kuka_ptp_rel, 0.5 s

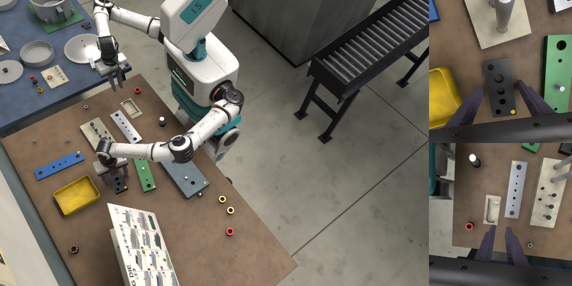R joints 105 52 -83 121 -72 101 -19, 361 -200 181, 0 0 -100, 100 0 0, 23. L joints 95 18 -109 65 -78 77 -54, 571 126 15, 0 0 -100, -99 15 0, 80. Torso joints 356. Base. Camera 693 858 1453, -35 -38 -86, -80 59 7

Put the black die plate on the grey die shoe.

R: PTP_REL {A1 0.05, A2 0.09, A3 0.05, A4 0.18, A5 0.05, A6 0.00, A7 0.09}
L: PTP_REL {A1 0.74, A2 0.29, A3 0.26, A4 0.58, A5 0.22, A6 0.62, A7 0.23}
L: GRIP(43.9)
